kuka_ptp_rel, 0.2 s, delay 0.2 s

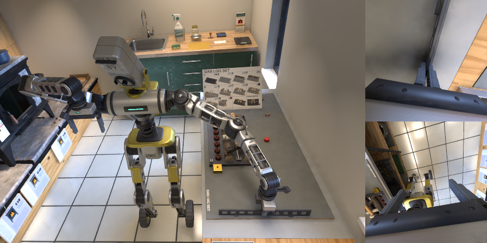R joints 148 43 -107 113 -43 97 -113, 303 -157 431, 0 0 -100, 0 -100 0, 110. L joints 54 61 -59 46 79 -77 71, 445 578 36, 0 0 -100, 100 -2 0, 6. Torso joints 466. Base. Camera 1084 332 1037, -80 -9 -60, -5 99 -9

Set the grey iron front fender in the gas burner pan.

R: PTP_REL {A1 -0.09, A2 -0.05, A3 -0.05, A4 0.03, A5 -0.07, A6 -0.10, A7 0.01}
L: PTP_REL {A1 0.14, A2 2.74, A3 -0.72, A4 5.26, A5 0.87, A6 -1.18, A7 0.36}
L: GRIP(0.0)
